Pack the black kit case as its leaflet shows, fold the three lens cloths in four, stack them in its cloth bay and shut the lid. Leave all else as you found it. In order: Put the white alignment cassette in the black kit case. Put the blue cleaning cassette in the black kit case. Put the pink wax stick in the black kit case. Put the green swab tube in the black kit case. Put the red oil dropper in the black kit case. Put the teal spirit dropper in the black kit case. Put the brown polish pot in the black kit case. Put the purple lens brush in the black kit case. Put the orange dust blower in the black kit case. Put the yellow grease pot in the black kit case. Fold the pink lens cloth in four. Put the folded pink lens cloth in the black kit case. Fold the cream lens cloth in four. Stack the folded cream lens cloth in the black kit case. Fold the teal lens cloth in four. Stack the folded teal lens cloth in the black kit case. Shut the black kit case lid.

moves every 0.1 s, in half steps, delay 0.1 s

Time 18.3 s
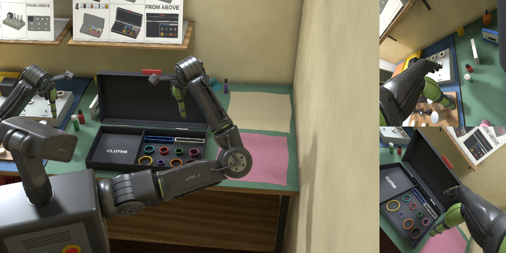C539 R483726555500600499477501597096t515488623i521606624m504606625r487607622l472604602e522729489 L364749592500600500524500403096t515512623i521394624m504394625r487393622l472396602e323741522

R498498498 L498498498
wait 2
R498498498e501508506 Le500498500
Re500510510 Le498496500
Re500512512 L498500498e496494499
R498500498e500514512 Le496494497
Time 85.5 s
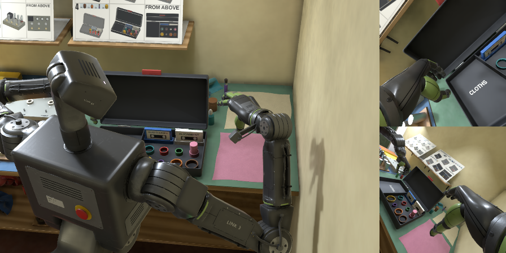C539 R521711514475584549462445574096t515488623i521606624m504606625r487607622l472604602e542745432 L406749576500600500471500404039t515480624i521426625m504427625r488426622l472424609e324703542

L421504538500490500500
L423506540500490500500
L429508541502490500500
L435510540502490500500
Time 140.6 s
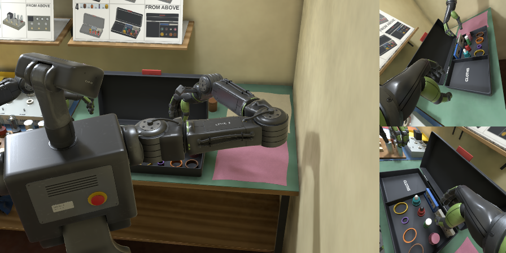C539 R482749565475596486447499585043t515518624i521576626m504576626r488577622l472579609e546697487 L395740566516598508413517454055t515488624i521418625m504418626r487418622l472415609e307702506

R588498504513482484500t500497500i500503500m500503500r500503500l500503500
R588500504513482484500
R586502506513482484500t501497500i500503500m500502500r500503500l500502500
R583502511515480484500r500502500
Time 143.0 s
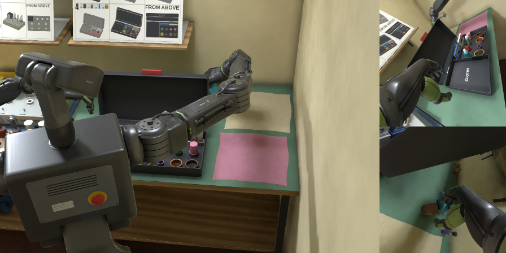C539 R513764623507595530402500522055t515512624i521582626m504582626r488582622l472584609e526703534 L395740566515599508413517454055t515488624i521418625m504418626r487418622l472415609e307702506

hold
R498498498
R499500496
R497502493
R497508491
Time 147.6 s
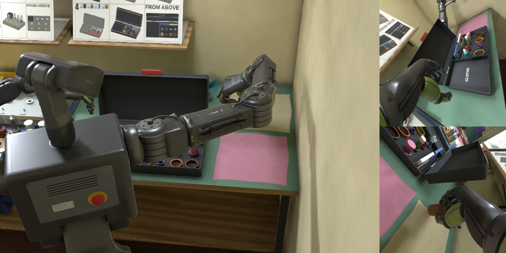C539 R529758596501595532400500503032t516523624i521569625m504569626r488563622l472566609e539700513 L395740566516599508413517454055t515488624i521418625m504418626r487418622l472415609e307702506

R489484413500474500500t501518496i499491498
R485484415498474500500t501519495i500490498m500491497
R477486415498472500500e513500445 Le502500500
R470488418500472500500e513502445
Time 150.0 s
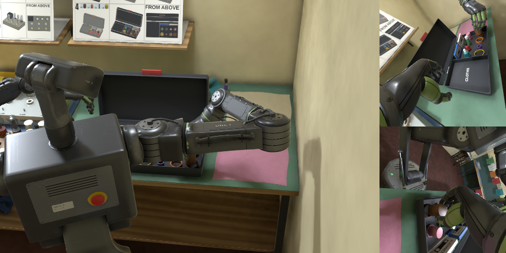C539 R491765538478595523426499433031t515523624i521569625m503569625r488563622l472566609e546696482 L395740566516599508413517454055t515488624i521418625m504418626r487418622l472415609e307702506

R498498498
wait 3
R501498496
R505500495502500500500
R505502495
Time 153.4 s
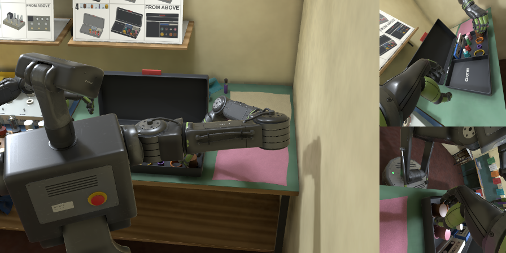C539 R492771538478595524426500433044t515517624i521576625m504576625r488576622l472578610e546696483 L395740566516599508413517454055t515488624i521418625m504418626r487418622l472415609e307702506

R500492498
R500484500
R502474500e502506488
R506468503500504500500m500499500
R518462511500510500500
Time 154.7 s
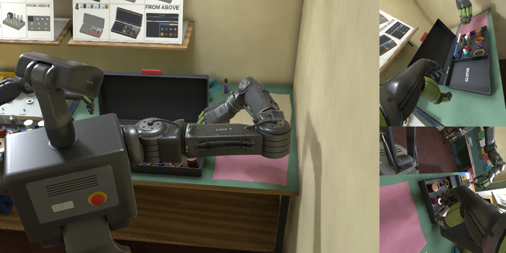C539 R511756554485592535408500461036t515522625i521573625m504573625r488574622l472576610e546697477 L395740566516599508413517454055t515488624i521418625m504418626r487418622l472415609e307702506

R549492562510530504500t500500499i500501500
R545492564512530502500t500506499i500499500m500499500r500499500
R538494567512530502500t500501500m500499500l500499500
R527496571510530500500t500503500
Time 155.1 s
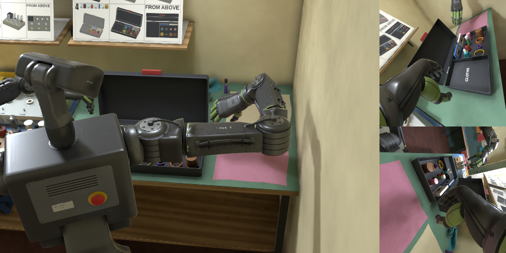C539 R523754568492589544402500482034t515523624i521573625m504572625r488572622l472574610e546698481 L395740566515599508413517454055t515488624i521418625m504418626r487418622l472415609e307702506

R519498574510530500500t500498501i500499500m500499500
R512500577510530500500t500502500
R510500579511530498500t500499500i500501500r500499500
R508500578511530498500t500499500i500499500
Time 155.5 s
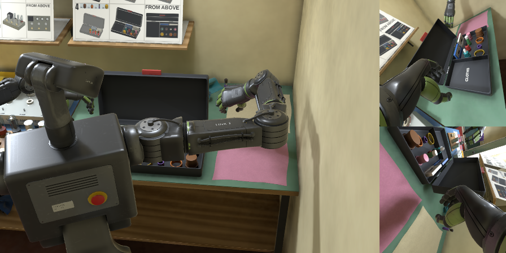C539 R528755585503586551400500505032t515524624i521571625m504571625r488572622l472574610e546698489 L395740566515599508413517454055t515488624i521418625m504418626r487418622l472415609e307702506

R508500580510530500500t500499500i500501500l500499500
R504502580511530498500t500499500i500499500m500499500
R499504581511530498500i500501500m499500500
R493504582511528498500t500504500i500498500m500499500
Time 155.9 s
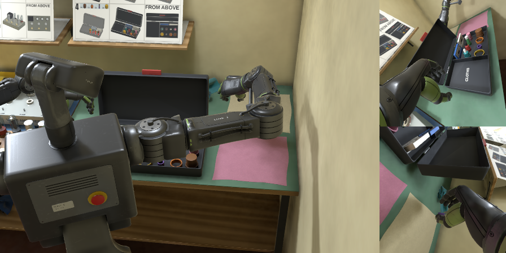C539 R531756603516582555404501527032t515524624i521571625m504571625r488571622l472573610e544699500 L395740566515599508413517454055t515488624i521418625m504418626r487418622l472415609e307702506

R489506583509526495500t500500501m500499500r500499500
R485508585509526495500t500503500i500499500
R485508585509526495500t500498500i500499500
R485508579507522495500
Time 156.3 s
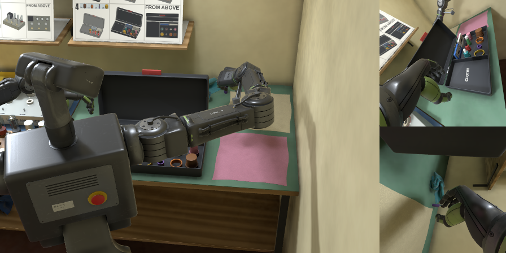C539 R530757622529578555411500546030t515525625i521570625m504570625r488570622l472573610e539700513 L395740566515599508413517454055t515488624i521418625m504418626r487418622l472415609e307702506

R484508572507520497500l501499500e457502568 Le501500504
R485510567505518497500
R487508559504514499500
R489510547502510498500
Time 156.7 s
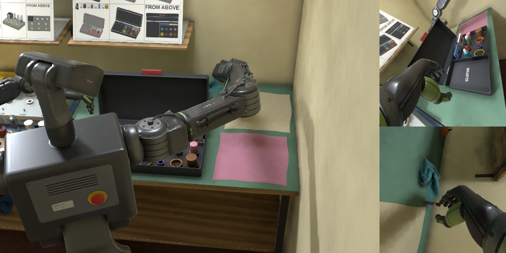C539 R528760638539575553419500559030t515524624i521569625m504570625r488570622l473572610e531701527 L395740566515599508413517454055t515488624i521418625m504418626r487418622l472415609e307702506

R492508537500508498500
R494504525
R496500515500502500500
hold
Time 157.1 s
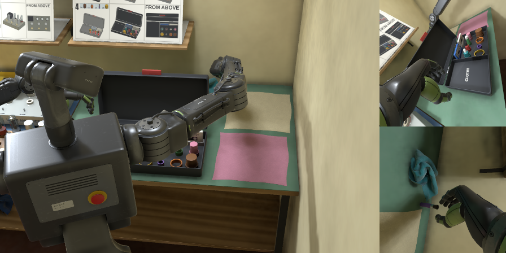C539 R526762647543575551423500564031t515524624i521569625m504570625r488570622l473572610e523704536 L395740566516599507413517454055t515488624i521418625m504418626r487418622l472415609e307702506

hold
R499496496
hold
R496498497
R496500497
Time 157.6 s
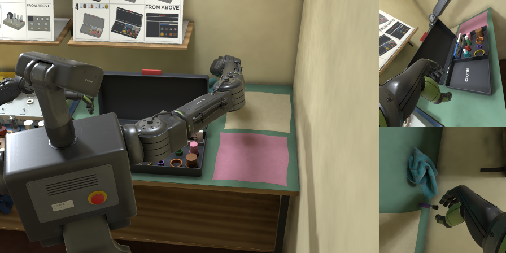C539 R527762648543575551423500564031t515524624i521569625m504570625r488570622l473572610e522705537 L395740566515599508413517454055t515488624i521418625m504418626r487418622l472415609e307702506

R498504498t500501500i500501500
R498514498t501505499i500499500m500499500
R496522497t500501500i500501500m500501500r500499500
R496526497502500498500t500504499i500498500m500499500
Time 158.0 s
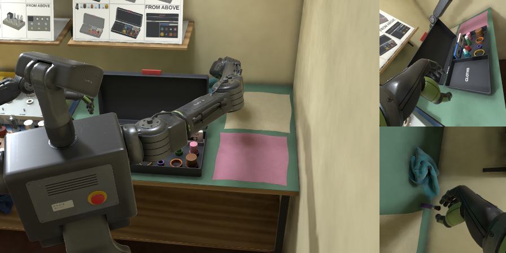C539 R526765649543575551423500564028t515526624i521569625m504569625r488570622l473572610e521706538 L395740566516599508413517454055t515488624i521418625m504418626r487418622l472415609e307702506

R496530497t500498500i500501500m500501500l500499500
R496528497t500503500i500499500m500499500
R496524497t501506499i500497500m500498500
R496516497t501509498i500495499m500497499
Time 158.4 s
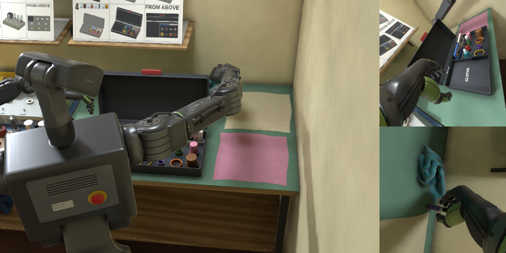C539 R526772649543574552423500564027t515527624i521569625m504569625r488569622l473571610e519710539 L395740566516599508413517454055t515488624i521418625m504418626r487418622l472415609e307702506

R498508498t500496500i500500501m500499500
Rt499493501m500501500
Ri500503501
R499496496
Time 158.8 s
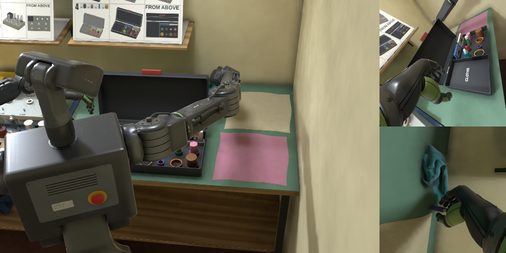C539 R526774649543574552423500564026t515527624i521568626m504568625r488569622l473571610e518712539 L395740566516599508413517454055t515488624i521418625m504418626r487418622l472415609e307702506

hold
Rt500504500i500493499m500496500r500495500l500495500
hold
Ri500494500m500496501r500495500l500495500
Rt500503500i500496500m500496500r500495500l500494500
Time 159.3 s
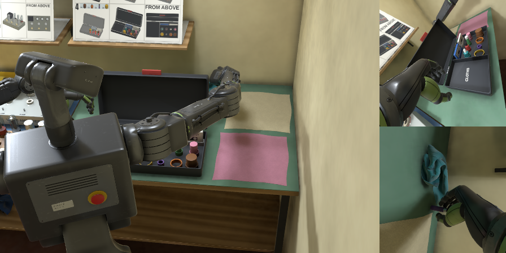C539 R526775649543574552423500564020t515529624i521562625m504565625r488565622l473567610e518712539 L395740566516599508413517454055t515488624i521418625m504418626r487418622l472415609e307702506

Ri500496500m500495500r500495500l500494500
Rt500503501i500495500m500494500r500495500l500494500
Rt500503500i500495500m500495500r500495500l500494500
Rt500504500i500495500m500495500r500495500l500494500
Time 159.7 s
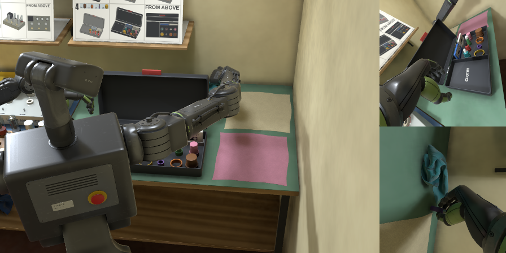C539 R526775649543574552423500564012t515531624i521558625m504559626r488559622l472560610e518712539 L395740566516599508413517454055t515488624i521418625m504418626r487418622l472415609e307702506

Rt500505500i500495500m500494500r500495500l500494500
Rt500501500i500497500m500499500r500494500
Rt500506498i500498499m500499499
Rt501512496i500496498m500498498
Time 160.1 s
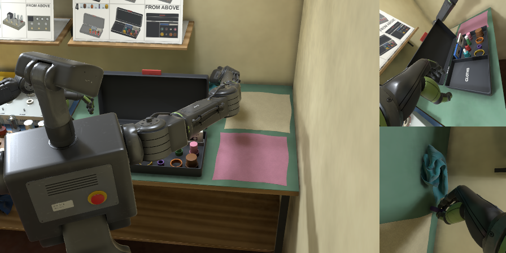C539 R526774649543574552423500564009t515532625i521554626m504557626r488552622l472553610e518712539 L395740566516599508413517454055t515488624i521418625m504418626r487418622l472415609e307702506

Rt501516495i500494497m500496498
Rt501513496m500495497
Rt500512496i499494498m501492496r500499500l500499500
Rm501491496
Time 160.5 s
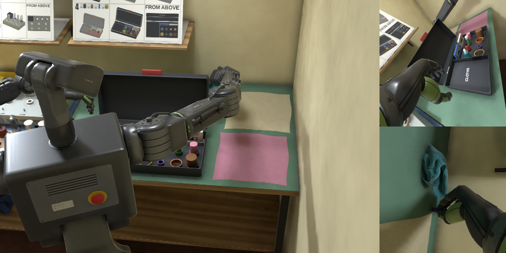C539 R526775649543574552423500564003t516537623i521552624m504559626r488551622l472553610e518712539 L395740566516599507413517454055t515488624i521418625m504418626r487418622l472415609e307702506

Ri499496499
hold
hold
R499492496
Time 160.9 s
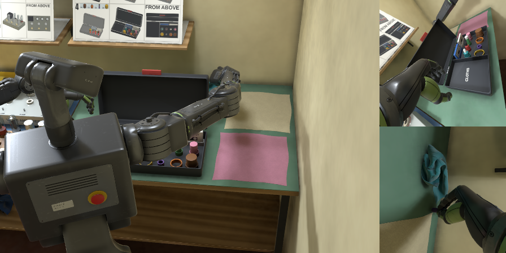C539 R526775649543574552423500564003t516537624i520551625m504558626r488550622l472552610e518712539 L395740566516599508413517454055t515488624i521418625m504418626r487418622l472415609e307702506

R499490496
R499484494
R499480492
R503472482500498500500t498506498i500499499
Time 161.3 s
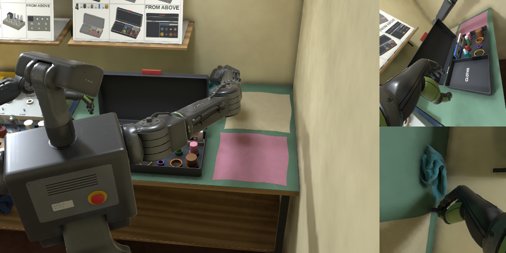C539 R526773648543574552423500564003t516537623i520551625m504558626r488550622l472552610e519711539 L395740566516599507413517454055t515488624i521418625m504418626r487418622l472415609e307702506

R505468470500496500500
R511466453500492500500e544472462
R513464441500488500500i500499500e550476451
R516466436500486500500e549482445
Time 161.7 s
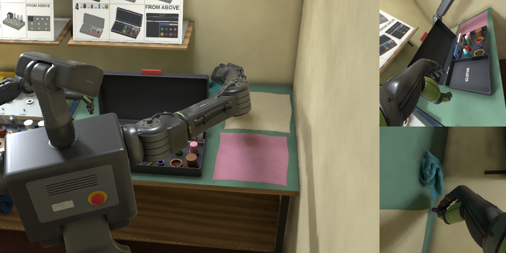C539 R528767642541574553420500561003t516536624i521551624m504558626r488550622l472552610e526706533 L395740566516599507413517454055t515488624i521418625m504418626r487418622l472415609e307702506

R513470441500486500500t498510497i500498500e539486447
R509480457500490500500t498511496i500498499
R504484474500494500500t498512496m500491496
R500492486i500497499r500499500l500499500
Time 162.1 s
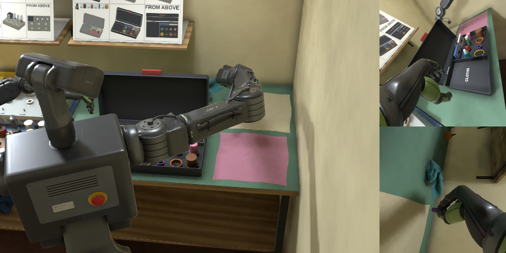C539 R531762631536574557416500554003t516536624i521551624m504558626r488550622l472552610e535703521 L395740566516598508413517454055t515488624i521418625m504418626r487418622l472415609e307702506

Rm501490496
hold
hold
R500494488500498500500
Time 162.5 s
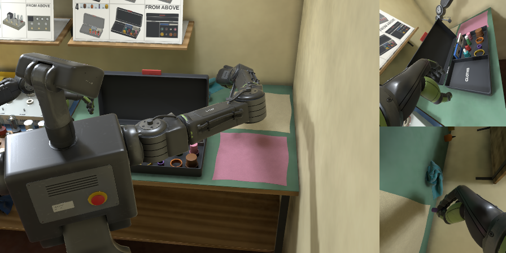C539 R531761630536574557415500553002t516537624i521550624m504558626r488549622l472551610e536702520 L395740566516599507413517454055t515488624i521418625m504418626r487418622l472415609e307702506

R500492476500494500500
R501490454500488500500
R500486435500482500500
R500482421500478500500
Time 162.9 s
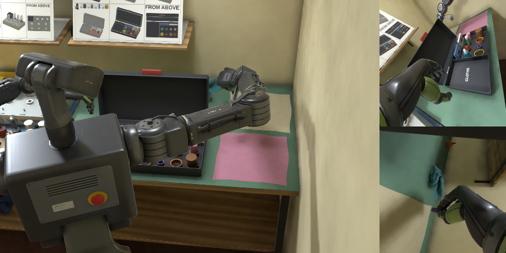C539 R531760624532574559412500547002t516536624i521550624m504558626r488549622l472551610e538702515 L395740566516599507413517454055t515488624i521418625m504418626r487418622l472415609e307702506

R502482413500474500500
R500482409500472500500
R496482408500472502500
R490484407500472502500i500499499m500489494
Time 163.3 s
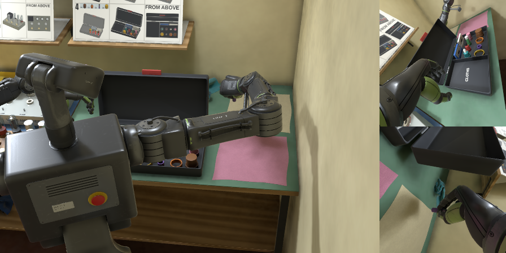C539 R531757606520574564405500530002t516536624i521550624m504558626r488549622l472551610e544699500 L395740566516598508413517454055t515488624i521418625m504418626r487418622l472415609e307702506

R486486409500472500500
R482486410500472500500
R482486410500472500500
R480486410498472500500
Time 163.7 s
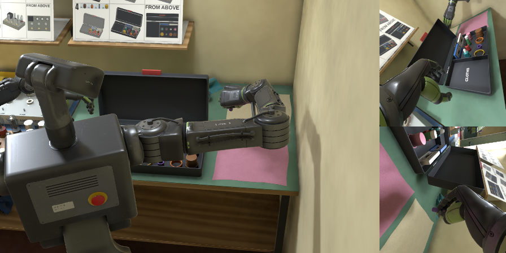C539 R527754587507574567401500510002t516537624i521550624m503557625r488549622l472551610e546696485 L395740566516599507413517454055t515488624i521418625m504418626r487418622l472415609e307702506

R478486411498472500500
R471488416498472500500
R464490423498472502500
R450492433495472503500t497511496
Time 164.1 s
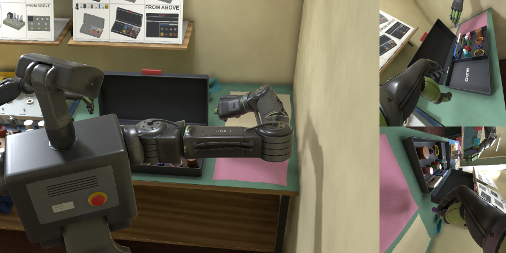C539 R522752568493574566401500490002t516537624i521550624m503557625r488549622l472551610e546695471 L395740566516599508413517454055t515488624i521418625m504418626r487418622l472415609e307702506

R438494442493472503500
R431496449492474501500
R427496450492474501500
R425494450491474503500
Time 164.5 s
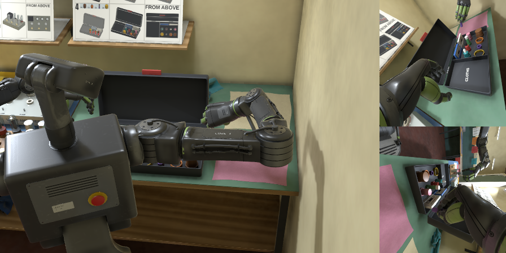C539 R508751556479577560405497470002t516536624i521550624m503557625r488549622l472551610e545694466 L395740566516599508413517454055t515488624i521418625m504418626r487418622l472415609e307702506

R425494452493474503500
R424500456493478503500
R421504461495482503500
R418510467496488501500
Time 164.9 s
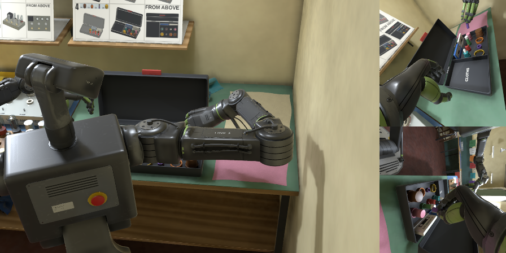C539 R491751546468579552411494454002t516536624i521550624m503557625r488549622l472551610e545693466 L395740566515599508413517454055t515488624i521418625m504418626r487418622l472415609e307702506

R415514474498492500500t496511496
R418518479i499500500
R426522482
R441524487
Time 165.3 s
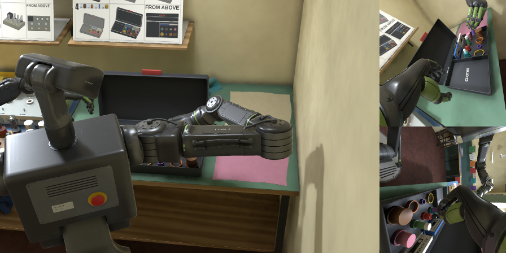C539 R474755541465580549414493450002t515537624i521550624m503557625r488549622l472551610e546692471 L395740566515599508413517454055t515488624i521418625m504418626r487418622l472415609e307702506

R457526491
R477530494
R488530498
R496528499
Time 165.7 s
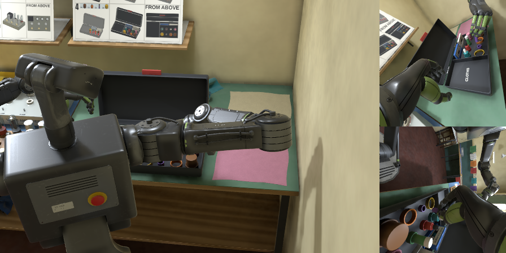C539 R466761540465580549414493450002t515537624i520551624m503557626r488549622l472551610e546693478 L395740566515599508413517454055t515488624i521418625m504418626r487418622l472415609e307702506

R496524497
R496516497
R498508498
hold
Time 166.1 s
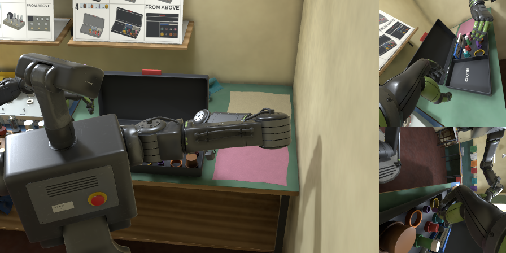C539 R465766540465580549414493450002t515537624i520551624m503557626r488549622l472551610e546694481 L395740566515599508413517454055t515488624i521418625m504418626r487418622l472415609e307702506

hold
hold
R498498498498502500500t495511496
R498500498496504499500
R498502498494504499500
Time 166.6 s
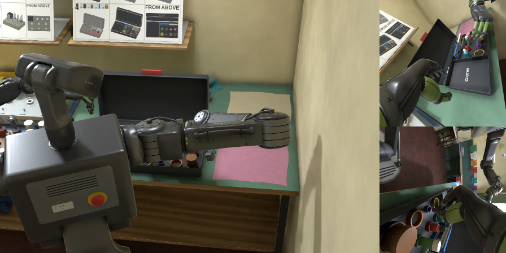C539 R465766540466580549413492451003t515537624i520551624m503557626r488549622l472551610e546694481 L395740566516599508413517454055t515488624i521418625m504418626r487418622l472415609e307702506

R498502498494506499500
R498502498492508499500
R499500496492508499500
R501500496494506497500
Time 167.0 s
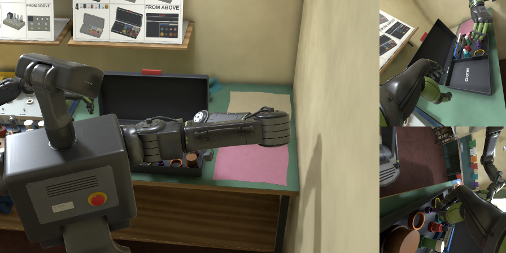C539 R465767539468583546411490456003t514536624i520550624m503558626r488549622l472551610e546694482 L395740566516599508413517454055t515488624i521418625m504418626r487418622l472415609e307702506

R500500498496504497500
R498500498498502500500
hold
hold
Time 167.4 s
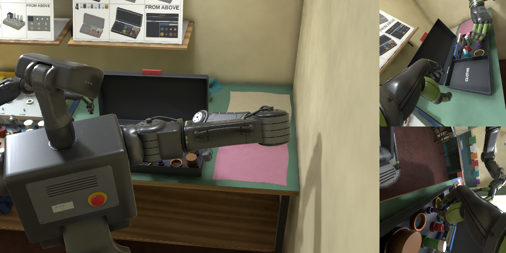C539 R466768539470585544410490458003t514536624i520550624m503558626r488549622l472551610e546693483 L395740566516599508413517454055t515488624i521418625m504418626r487418622l472415609e307702506

hold
R498498498500500498500
R498498500501500494500
R496498499501500492500
R496500497
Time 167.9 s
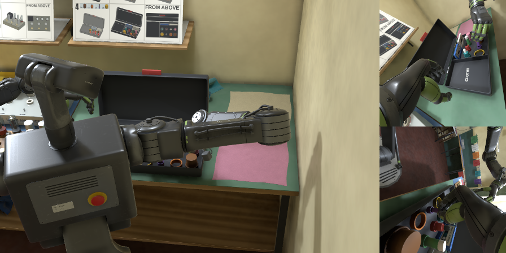C539 R466768540473585545409493458003t514536624i520550624m503558626r488549622l472551610e546693483 L395740566515599508413517454055t515488624i521418625m504418626r487418622l472415609e307702506

R498502498
R498504498
R498506498
R498506498
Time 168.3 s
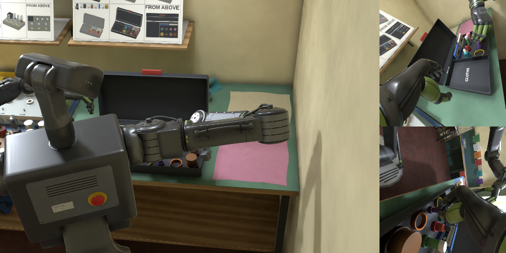C539 R465769539474585545409494458003t514536624i520550624m503558626r488549622l472551610e546693484 L395740566516599508413517454055t515488624i521418625m504418626r487418622l472415609e307702506

R498508498
R498508498
R500508498
R500508498
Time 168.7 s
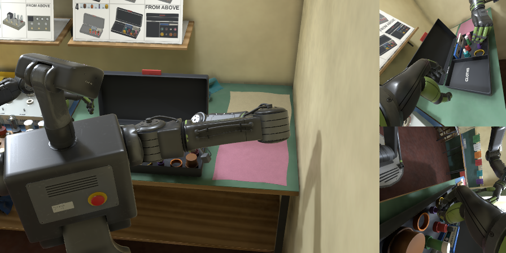C539 R466771539474585545409494458003t514536624i520550624m503558626r488549622l472551610e546693486 L395740566516599508413517454055t515488624i521418625m504418626r487418622l472415609e307702506

R498508498
hold
hold
R498498498t498511496m502489495
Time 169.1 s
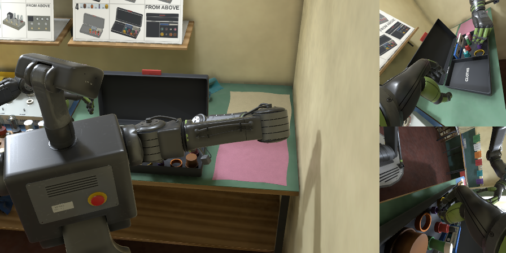C539 R465773539474585545409494458003t513537624i520550624m503558626r488549622l472551610e546694487 L395740566516598508413517454055t515488624i521418625m504418626r487418622l472415609e307702506

Ri500495498
hold
hold
hold
